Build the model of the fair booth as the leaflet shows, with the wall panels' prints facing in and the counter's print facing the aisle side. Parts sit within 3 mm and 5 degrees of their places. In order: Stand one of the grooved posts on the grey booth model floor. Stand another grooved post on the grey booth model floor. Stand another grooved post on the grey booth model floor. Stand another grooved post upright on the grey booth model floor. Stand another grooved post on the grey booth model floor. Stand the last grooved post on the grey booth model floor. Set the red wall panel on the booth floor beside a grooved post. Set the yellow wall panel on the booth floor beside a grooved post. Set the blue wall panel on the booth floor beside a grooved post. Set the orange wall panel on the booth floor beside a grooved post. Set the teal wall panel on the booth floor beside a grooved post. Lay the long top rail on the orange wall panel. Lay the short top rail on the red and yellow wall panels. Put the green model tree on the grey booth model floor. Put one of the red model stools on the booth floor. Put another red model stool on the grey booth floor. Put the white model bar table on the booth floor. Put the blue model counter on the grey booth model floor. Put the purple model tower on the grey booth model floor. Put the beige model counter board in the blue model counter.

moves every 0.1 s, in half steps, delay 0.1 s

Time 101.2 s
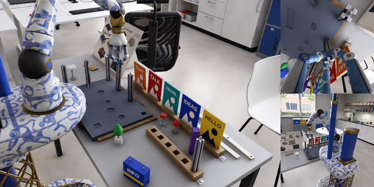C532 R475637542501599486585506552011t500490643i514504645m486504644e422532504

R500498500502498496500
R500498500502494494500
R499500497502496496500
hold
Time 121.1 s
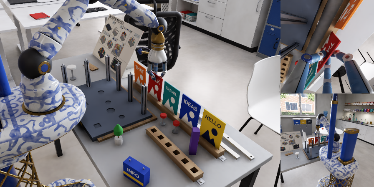C532 R521646520501600499584500554007t500489647i510507647m491506647e451545502

Ri495496499
Ri495496499
Rt500510495i490493493m512493493
Rt500519489i480488484m523487484
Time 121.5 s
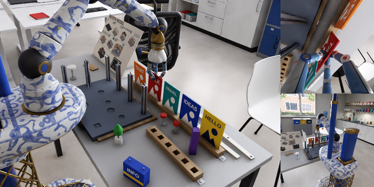C532 R521646520501600499584500554006t500487647i506504647m490506647e451545502

R501496498t500525484i473484475m529483476
R500480500
R500460500i475484477m526485478
R500442500
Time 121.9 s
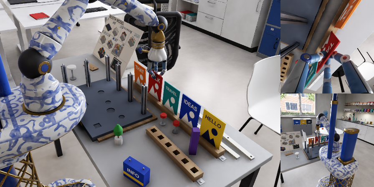C532 R521643520500600499584500554000t500490646i504504645m494504645e451544502

R500428500t500523486e480476490
R500424500e480478490
R498426499
R500422500
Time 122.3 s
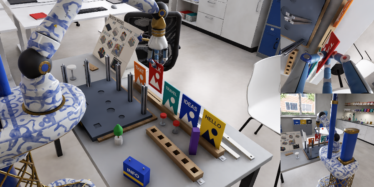C532 R521628520501600499584500554000t500490646i504504645m494504645e447539499

R500424500
R500424500
R497424501
R481424503500492500500
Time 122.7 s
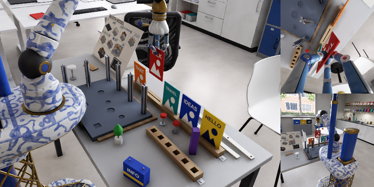C532 R521610520501600499584500554000t500490646i504504645m494504645e444535495

R463430506500482500500
R431446510500470500500
R408466514497460501500
R395474517497454501500
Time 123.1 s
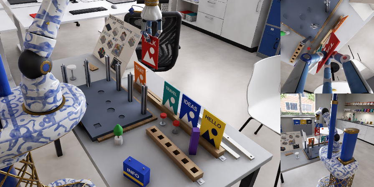C532 R510597522502600500574499567000t500490646i504504645m494504645e437528490

R393478518498454499500
R394484517498454499500
R392492516498452499500
R391496518497452501500
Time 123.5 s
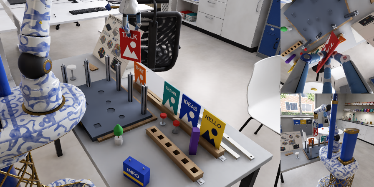C532 R486593525503600499546499589000t500490646i504504645m494504645e422519479

R393498518497454501500
R393498518498454499500
R389498517500452500500
R392498516500452500500
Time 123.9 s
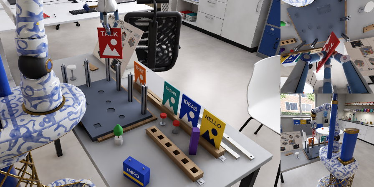C532 R463593530505600500511500599000t500490646i504504645m494504645e414515466

R392498516500452500500
R391498518500452500500
R391498518498452499500
R394500517500454500500
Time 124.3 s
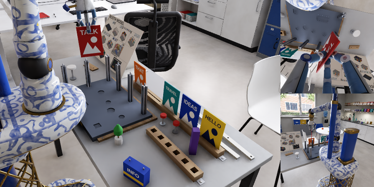C532 R439593533506600502474500597000t500490646i504504645m494504645e411514457

R400504517499456502500
R424522512499468502500
R456538508500482500500
R481534503502490501500
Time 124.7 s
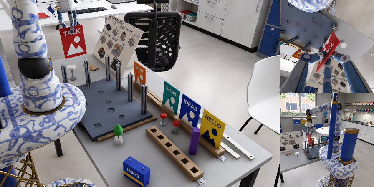C532 R420596537507600503449501586000t500490646i504504645m494504645e409514456

R496520500501496503500
R500510500
hold
hold
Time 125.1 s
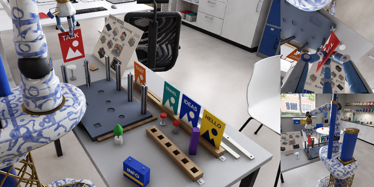C532 R419600537506600503446500584000t500490646i504504645m494504645e409514458

hold
hold
R501510498
R502522496
R501522498
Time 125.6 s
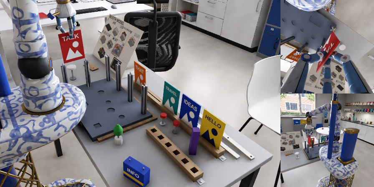C532 R419602537506600503446500584000t500490646i504504645m494504645e409514458

R500516500
R499510497
R495504496
R496506498
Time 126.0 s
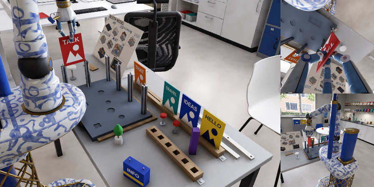C532 R419605536506600503446500584000t500490646i504504645m494504645e409514459

R500514500
R508520508496500505500
R512522512492500508500
R510516508493500506500
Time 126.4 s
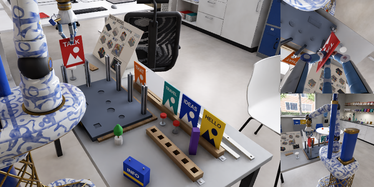C532 R419609537503600501446501584000t500490646i504504645m494504645e409514461

hold
hold
hold
R500518500
